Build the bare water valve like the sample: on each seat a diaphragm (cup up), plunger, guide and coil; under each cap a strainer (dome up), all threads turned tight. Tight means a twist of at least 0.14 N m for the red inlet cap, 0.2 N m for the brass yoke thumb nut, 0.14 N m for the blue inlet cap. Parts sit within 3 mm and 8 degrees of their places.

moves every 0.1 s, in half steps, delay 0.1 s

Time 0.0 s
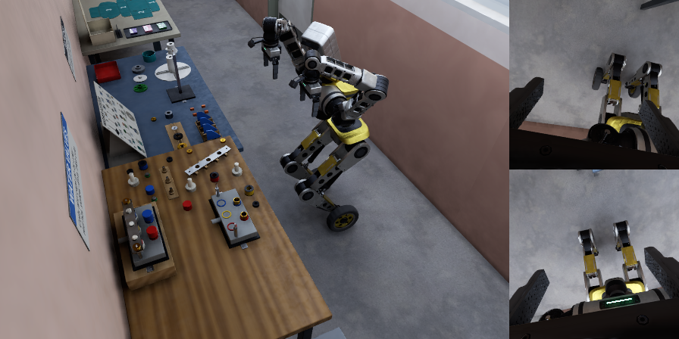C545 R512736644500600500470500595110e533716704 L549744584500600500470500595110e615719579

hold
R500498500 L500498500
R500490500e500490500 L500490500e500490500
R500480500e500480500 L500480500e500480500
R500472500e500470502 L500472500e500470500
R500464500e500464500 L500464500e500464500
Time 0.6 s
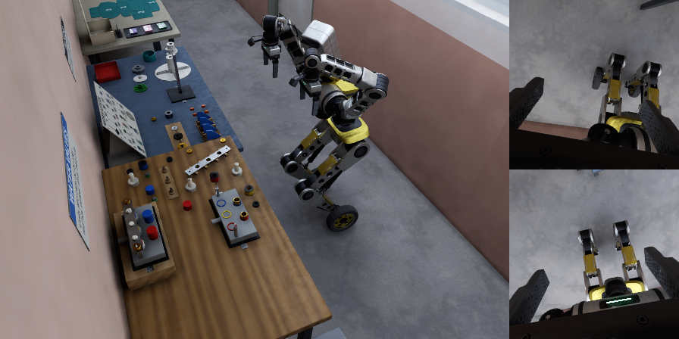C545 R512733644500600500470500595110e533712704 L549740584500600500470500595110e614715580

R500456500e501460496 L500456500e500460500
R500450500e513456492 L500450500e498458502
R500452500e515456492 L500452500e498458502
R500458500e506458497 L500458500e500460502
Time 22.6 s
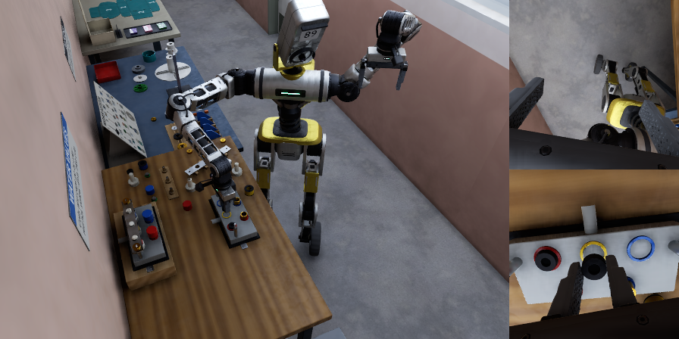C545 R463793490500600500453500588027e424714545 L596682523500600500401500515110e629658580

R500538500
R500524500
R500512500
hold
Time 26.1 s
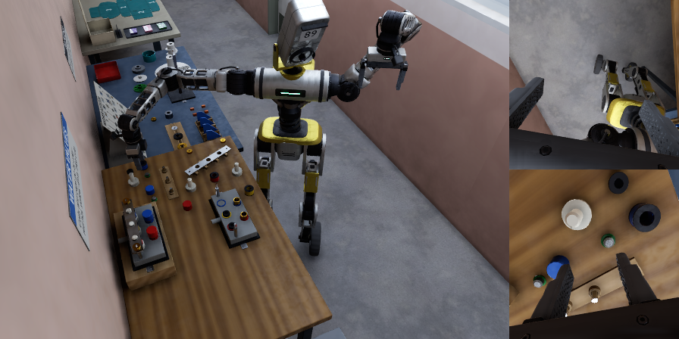C545 R365786554501600500501500600050e404723614 L596682523500600500401500515110e629657580

R418514553502512502500
R434534541502510502500
R454556528500508500500
R476560515500506500500
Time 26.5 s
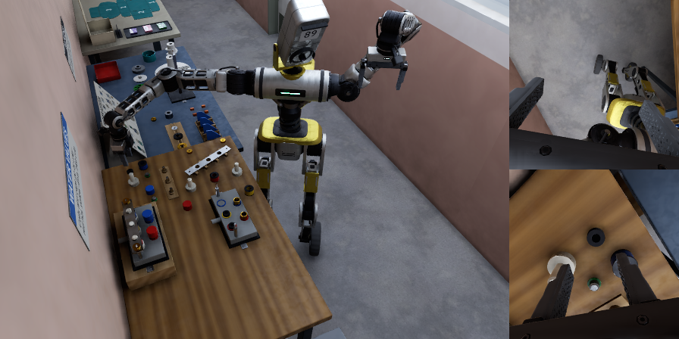C545 R353793562501600500508500600050e403722611 L596682523500600500401500515110e629658580

R491552505500504502500
R500530500
R500510498
hold
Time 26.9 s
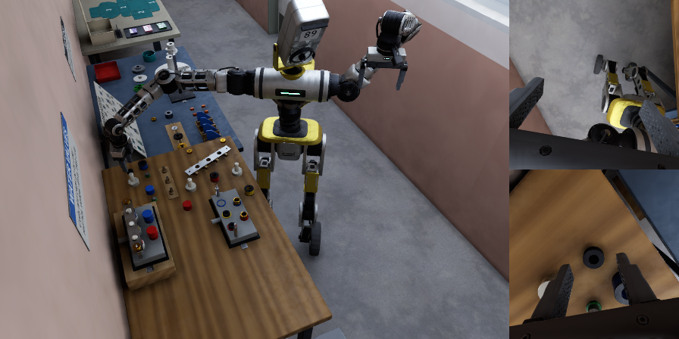C545 R352801563500600500510500600050e403721608 L596682523500600500401500515110e629657580

hold
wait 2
R502498500
hold
hold
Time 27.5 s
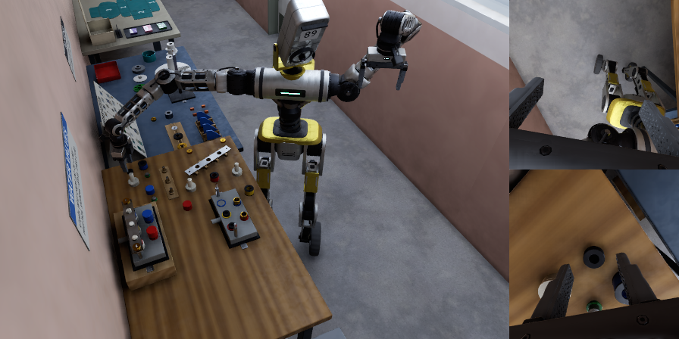C545 R352801563500600500510500600050e403722608 L596682523500600500401500515110e629657580

hold
R502516498
R504532499
R502534500
R500530500
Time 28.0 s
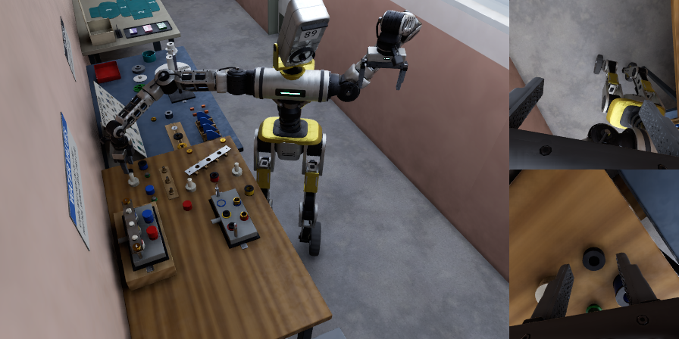C545 R352805562500600500510500600050e402721605 L596682523500600500401500515110e629657580

R500518500
hold
hold
R500500500500500500474
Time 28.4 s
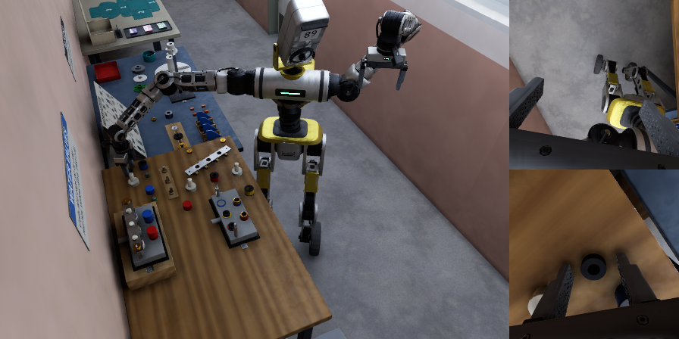C545 R352808562500600500510500600050e402721604 L596682523500600500401500515110e629657580

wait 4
R500500500500500500497
hold
hold
R500476500
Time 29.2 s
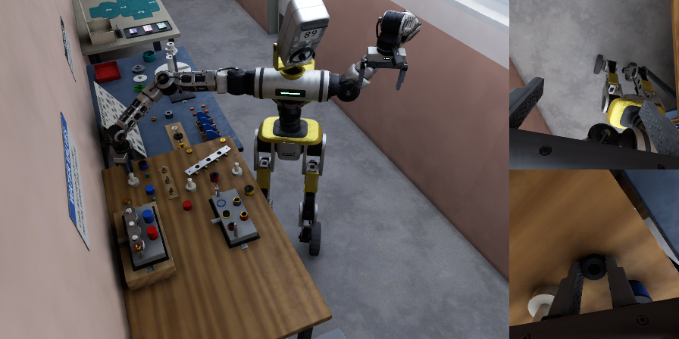C545 R352808562500600500510500600027e402721604 L596682523500600500401500515110e629657580

R502448498
R513426494500498500500
R524414487500494500500
R546422476500492500500
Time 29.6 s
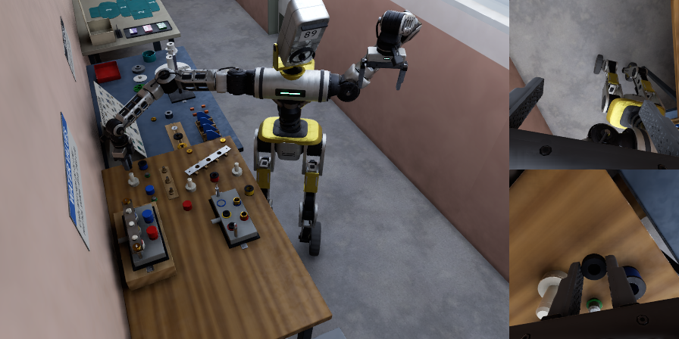C545 R354796561500600500508500600027e403722612 L596682523500600500401500515110e629657580

R567438465502490500500
R579452456502488500500
R585460453500488498500
R587468454500488498500
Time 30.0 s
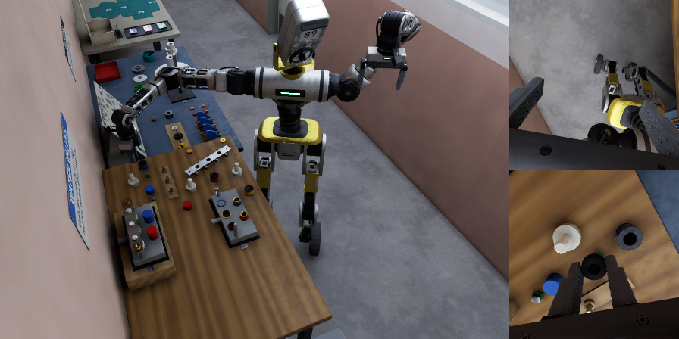C545 R369782553499600500500500600027e404723616 L596682523500600500401500515110e629657580

R587472454500486498500
R590474452500486498500
R590478450500486498500
R590480452500486500500
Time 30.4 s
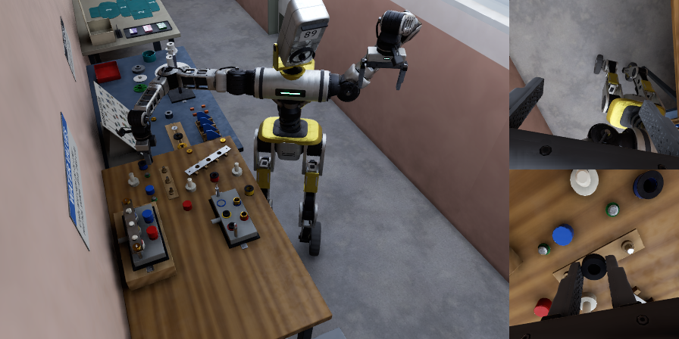C545 R389776542500600500490500600027e403721612 L596682523500600500401500515110e629657580

R591482452500486500500
R591484452500486498500
R590486450500486498500
R590488450500486498500
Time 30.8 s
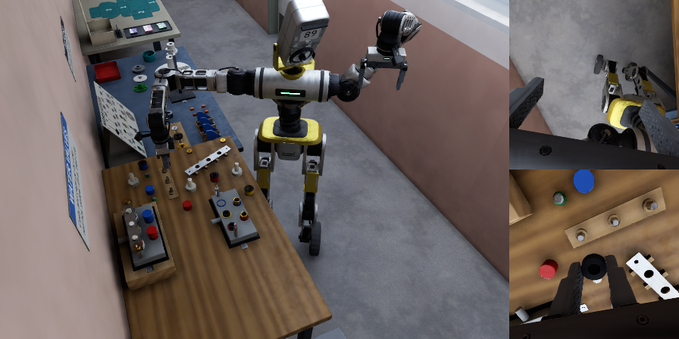C545 R409772532499600501479499598027e402718601 L596682523500600500401500515110e629657580

R592490450498486500500e503480434
R591492452498488500500e505476432
R591494452500488498500e511476425
R590500450500486498500e518480418
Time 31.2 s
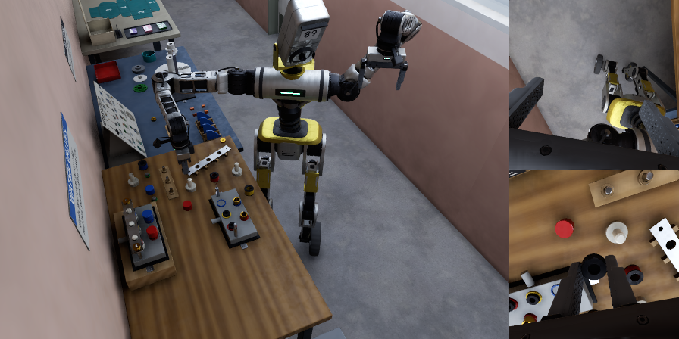C545 R429770521499600500470500595027e403713585 L596682523500600500401500515110e629657580

R590502450500486500500e524480416
R590506452500486500500
R587518454498486498500
R567546465498490498500
